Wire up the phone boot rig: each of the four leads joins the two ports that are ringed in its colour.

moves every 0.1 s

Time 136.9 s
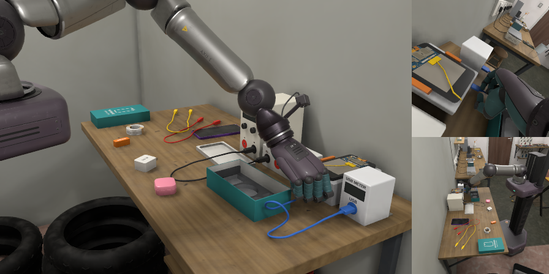C520 R554599423518597513556500417007t517531605i518562606m507543573r490540564l479539558e466496473

R497485497t500493501i498513501r500500502l500500501
R494474498t500499500i500502500r500500502
R491464499500500501500t500502500i500497500e486478504
R487456501499500502500
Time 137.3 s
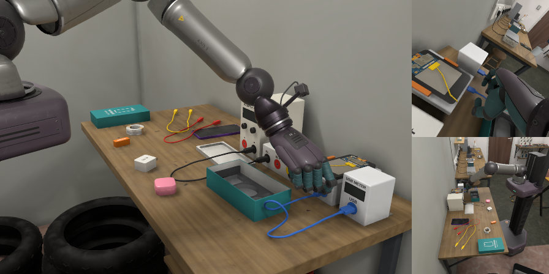C520 R553592423518598512556500417018t517524606i517571607m507543574r490540566l479539559e463490473

R483452502498500504500
R481454503498500504500
R482459503498500504500i500499501
R485468503
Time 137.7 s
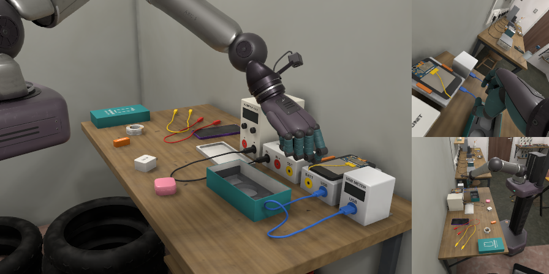C520 R546576423514599510556500417016t517525606i517569607m507543574r490540566l479539559e454482476

R488475502499500502500
R492485501
hold
hold
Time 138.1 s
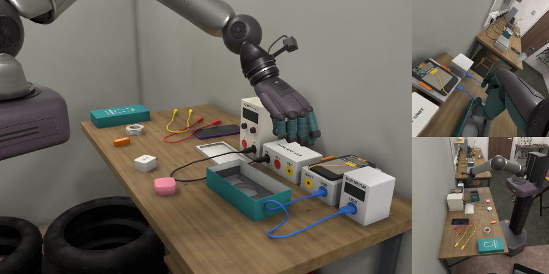C520 R543569424512599509556500417015t517525606i517568608m507543574r490540566l479539559e449478477

hold
R504506498t500501500i500499500
R508512497499501500500t500504499i501495498m500500499r500500499l500500499
R514521497499502500500t500502500i500498500m499500500r499500500l501500500
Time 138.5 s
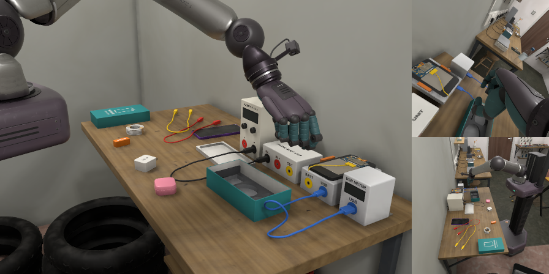C520 R545572424512599508555500417012t517527606i518566607m507543574r490540566l479539559e451480477

R518528497498503500500t500506499i501494498m500500499r500500499l500500499
R522535496498505500500t500499501i500500501m500500501r500500501l500500501
R524539496498505500500t500499500i500501500
R521540497498505499500
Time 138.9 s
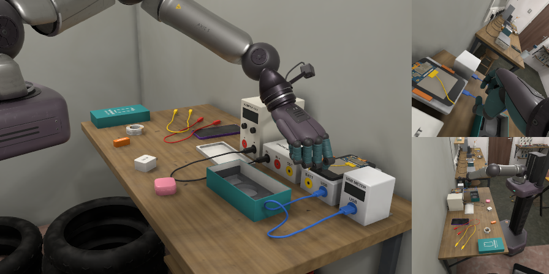C520 R553584423512599505551498414011t517528606i518565607m506543574r490540566l478539560e458493478

R517537499498504499500
R511532500499503500500
R507527501
R504520500500501500500e504521499
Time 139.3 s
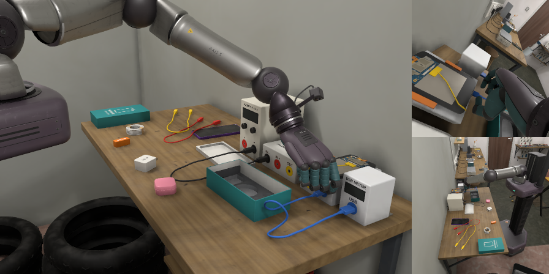C520 R557596423513599503548496412012t517528606i518566607m506543574r490540566l478539560e462506478

R502514500e502517500
R501508500
hold
hold
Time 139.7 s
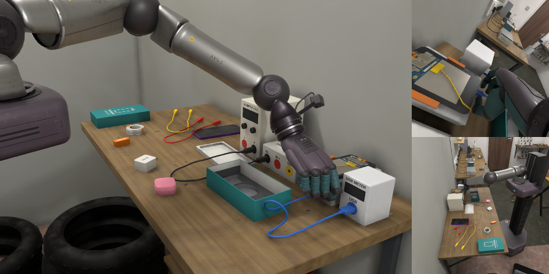C520 R558599424513599503548496412012t517528606i518566607m506543574r490540566l478539560e463510478

hold
R499499499
hold
hold
hold
R499499500
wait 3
R499500499t500505500i500496500
hold
